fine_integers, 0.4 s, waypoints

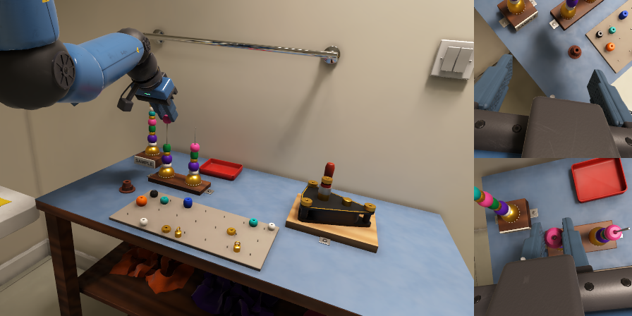R 596 -60 199, 64 4 -77, 5 -100 -1, 24. L 464 120 239, 45 -45 -77, -70 -71 0, 94. Camera -67 -547 399, 86 35 -36, 41 -91 10
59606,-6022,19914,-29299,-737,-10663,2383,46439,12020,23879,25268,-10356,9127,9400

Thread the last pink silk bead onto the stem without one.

59633,-6031,14247,-29302,-736,-10657,11,46416,12005,23911,25268,-10357,9128,9400
